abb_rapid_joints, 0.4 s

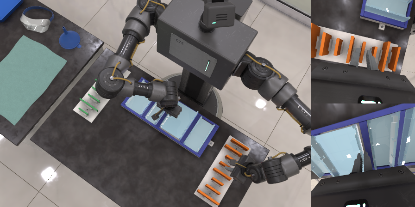R joints 96 -7 -105 122 -70 -3 37, 309 26 49, -4 6 -100, 0 -100 -6, 6. L joints 100 80 -112 121 -61 15 -138, 369 390 66, 0 -44 -90, -100 0 0, 20. Torso joints 740. Base. Camera 712 204 1454, -27 -18 -95, -57 82 1
T_ROB_R: MoveAbsJ [95.6,-7.4,-104.6,121.6,-69.9,-3.2,37.3], vmax, fine, tool0;
T_ROB_R: g_MoveTo 6.4;
T_ROB_L: MoveAbsJ [100.1,80.1,-112.3,121.4,-61.2,14.6,-137.9], vmax, fine, tool0;
T_ROB_L: g_MoveTo 20.4;
Set_torso [739.9];
Set_base [0.0,0.0,0.0];

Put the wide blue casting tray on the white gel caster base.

T_ROB_R: MoveAbsJ [94.4,-7.4,-105.6,121.0,-69.6,-4.5,36.5], vmax, fine, tool0;
T_ROB_R: g_MoveTo 0.3;
T_ROB_L: MoveAbsJ [100.1,80.2,-112.3,121.5,-61.2,14.6,-137.8], vmax, fine, tool0;
